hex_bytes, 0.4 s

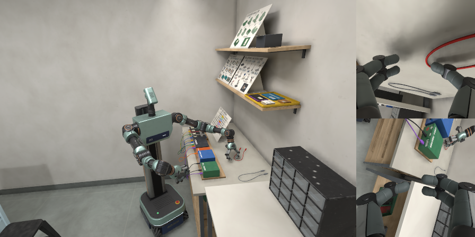R -12 792 1014, 55 67 49, 58 -73 35, 20, tips 0 -19 130, 12 18 130, -12 18 130. L 422 963 1419, 6 89 -45, 92 13 37, 54, tips 0 35 134, 12 -36 136, -12 -36 136. Base. Camera 1800, -3 35 93, 100 8 0

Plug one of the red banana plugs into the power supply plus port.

800800800800800800D8280080080080080080080080080077E8C06687948246EA8E380080D810800800800800800800800800800
